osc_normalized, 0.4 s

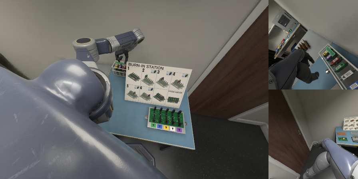R 407 -412 586, 58 48 -67, 61 -79 -4, 96, tips 15 -12 123, 21 106 124, 4 106 125, -13 107 122, -28 104 102. L 449 553 200, -12 -6 -99, 43 -90 1, 21, tips 15 -22 124, 15 -71 125, 6 -44 75, -10 -40 66, -22 -39 60. Base. Head 45 56. Camera 84 51 723, 39 40 -83, 71 -70 0

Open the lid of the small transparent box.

[0.000, 0.000, 0.000, 0.000, 0.000, 0.000, -1.00, 0.000, 0.000, 0.000, 0.000, 0.000, 0.000, 0.000, 0.000, 0.000, 0.000, 0.000, 0.000, 0.000, 0.000, 0.000, 0.017, -0.016, -0.367, -0.022, 0.063, 0.124, 0.57, 0.000, 0.000, 0.000, 0.000, 0.000, 0.000, 0.000, 0.000, 0.000, 0.000, 0.000, 0.000, 0.000, 0.000, 0.000, 0.000, 0.000, 0.000, 0.000, 0.000]
